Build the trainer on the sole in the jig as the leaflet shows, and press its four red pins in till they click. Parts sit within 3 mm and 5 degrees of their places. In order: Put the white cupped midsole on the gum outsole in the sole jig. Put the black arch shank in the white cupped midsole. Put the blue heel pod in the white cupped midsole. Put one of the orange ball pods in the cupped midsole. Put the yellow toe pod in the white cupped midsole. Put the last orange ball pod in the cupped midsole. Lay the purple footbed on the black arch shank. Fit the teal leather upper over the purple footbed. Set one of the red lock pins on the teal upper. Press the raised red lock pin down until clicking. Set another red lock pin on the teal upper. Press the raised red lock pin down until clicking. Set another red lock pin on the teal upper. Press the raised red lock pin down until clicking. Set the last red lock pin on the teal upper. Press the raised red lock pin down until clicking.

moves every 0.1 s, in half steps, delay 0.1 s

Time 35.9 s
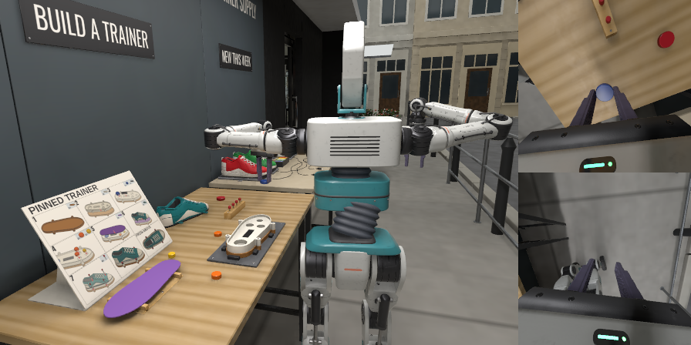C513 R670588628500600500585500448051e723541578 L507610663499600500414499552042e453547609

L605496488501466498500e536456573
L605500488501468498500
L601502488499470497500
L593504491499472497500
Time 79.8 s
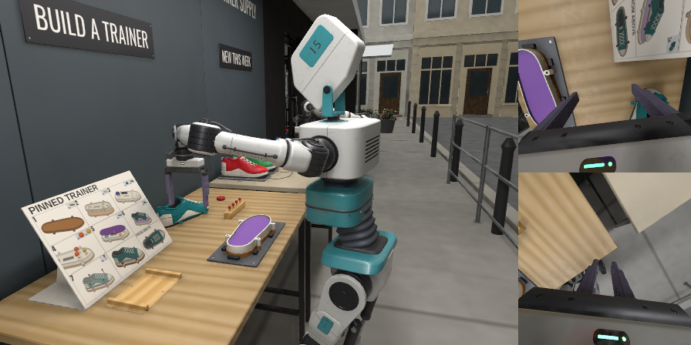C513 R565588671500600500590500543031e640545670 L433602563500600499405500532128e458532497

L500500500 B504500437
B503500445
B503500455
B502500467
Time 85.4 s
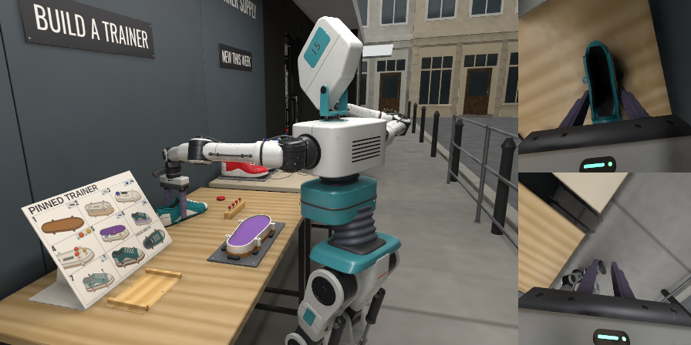C513 R593589672500600500598500521031e662545656 L409630601500600500415500553066e450549539

L500500500500500500490
L500500500500500500490
hold
L500496500
L502478501
L506454501
L526432506500506500500
L549424513501510498500e498450486
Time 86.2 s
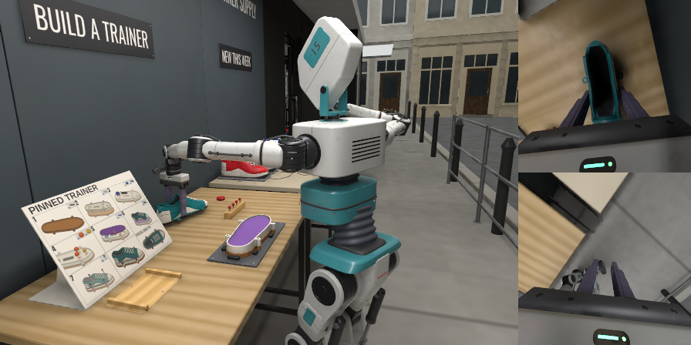C513 R593589672500600500598500521031e662545656 L410623601500600500415500553066e450545537

L571434518501514498500e500454482
L587452522499518497500
L595470523499520497500
L600480523501520498500
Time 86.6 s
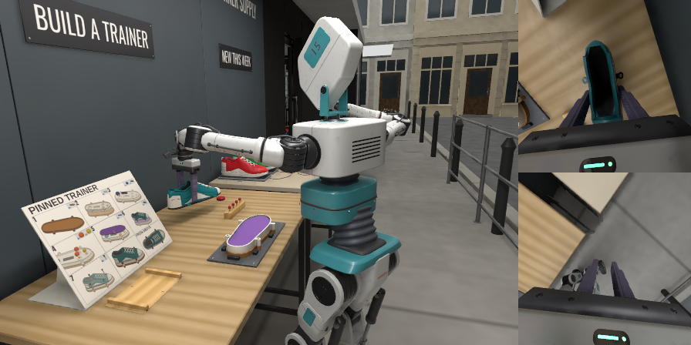C513 R593588672500600500598500521031e662545656 L427610605500600500422500563066e450537534

L603488525501520498500
L603492525502522496500
L602494527500522496500
L602492527501520498500e511486528
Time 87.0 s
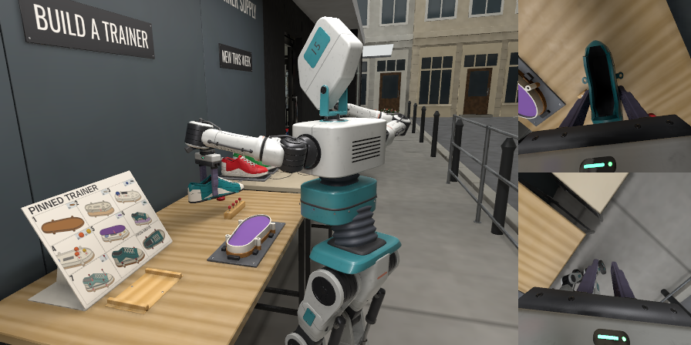C513 R593589672500600500598500521031e662545656 L447608610500600500432500574066e451535535

L603492525501520498500e514482531
L602494524501522498500
L602494524502522496500
L603494525502522496500
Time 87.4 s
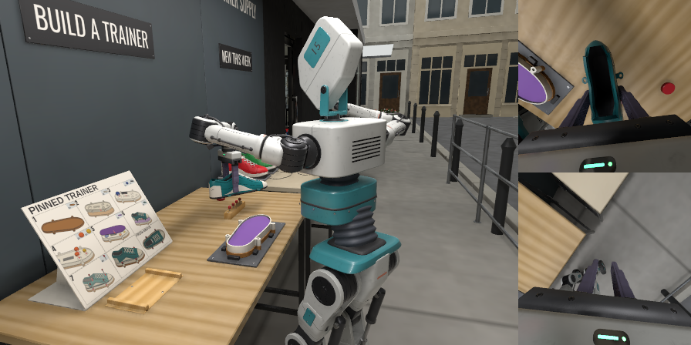C513 R593589672500600500598500521031e662545656 L473606616501600500447500585066e455531545

L603494525501522498500
R500500500 L602494527501520498500
L601494526501520498500
L602498524501522498500e539492554
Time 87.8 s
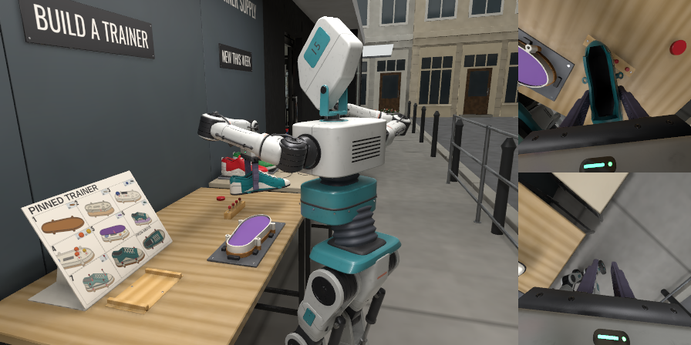C513 R593589672500600500598500521031e662545656 L496605622502600500462500592066e462530557

L598502522501520498500e541494553
L589508523502518496500e542500551
L565516518502514496500e529508536
L538518509501508498500
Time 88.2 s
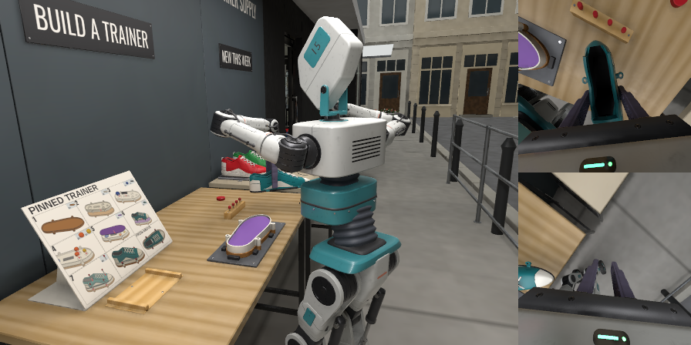C513 R593589672500600500598500521031e662545656 L516606627503600500476500597066e471530568

L516510503
hold
L500500500
hold
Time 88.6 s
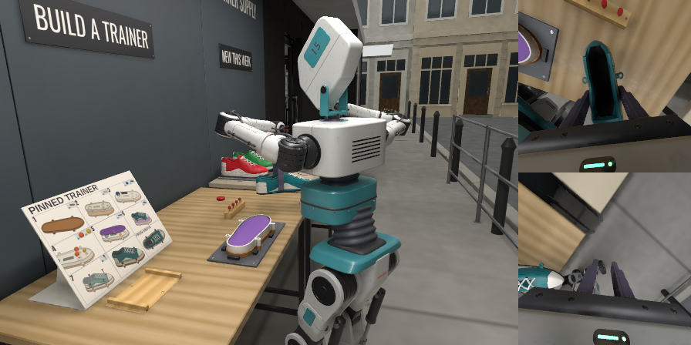C513 R593589672500600500598500521031e662545656 L520608628503600501478500598066e471531569

B500500501
B500500505
B499500513
B498500522
R498500499 B498500531
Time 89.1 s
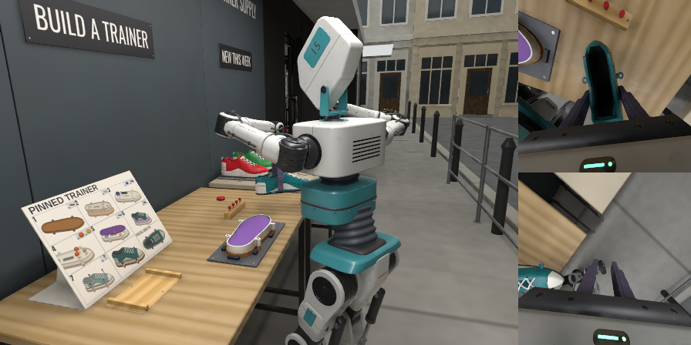C513 R589589673500600500597500523031e658545659 L518609626503600501475500597066e471531565

L498498499 B498500539
B497500547
B496500554
R498498499 B496500561
